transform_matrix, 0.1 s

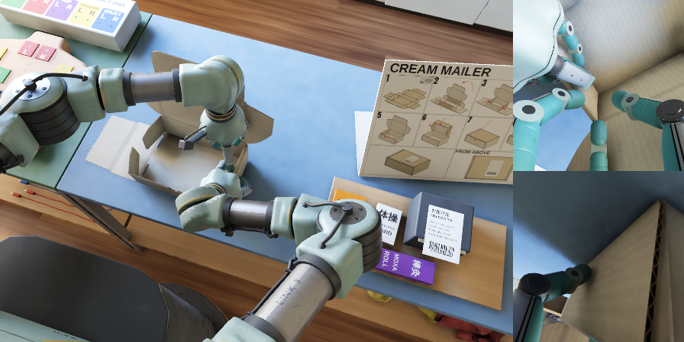R 505 -124 34, 63 -3 -78, 6 100 1, 15, tips 0 -17 147, 13 8 147, -13 8 147. L 540 -101 121, -1 -2 -100, 7 100 -2, 32, tips 0 24 147, 21 -12 147, -21 -12 147. Base. Camera 166 -278 921, 39 11 -92, 29 -96 1
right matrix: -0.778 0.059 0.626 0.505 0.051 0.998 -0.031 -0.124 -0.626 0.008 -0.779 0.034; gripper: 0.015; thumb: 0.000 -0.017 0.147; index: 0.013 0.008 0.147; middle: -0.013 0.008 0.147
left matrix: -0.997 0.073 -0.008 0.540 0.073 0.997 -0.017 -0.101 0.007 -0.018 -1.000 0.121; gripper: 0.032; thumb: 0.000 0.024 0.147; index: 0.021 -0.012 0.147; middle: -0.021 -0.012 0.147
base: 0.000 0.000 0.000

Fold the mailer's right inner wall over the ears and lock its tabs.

right matrix: -0.777 0.058 0.626 0.505 0.050 0.998 -0.030 -0.124 -0.627 0.008 -0.779 0.034; gripper: 0.011; thumb: 0.000 -0.018 0.146; index: 0.007 0.004 0.146; middle: -0.013 0.007 0.146
left matrix: -0.998 0.063 -0.002 0.541 0.063 0.998 -0.001 -0.115 0.002 -0.001 -1.000 0.105; thumb: 0.000 0.023 0.146; middle: -0.020 -0.012 0.147
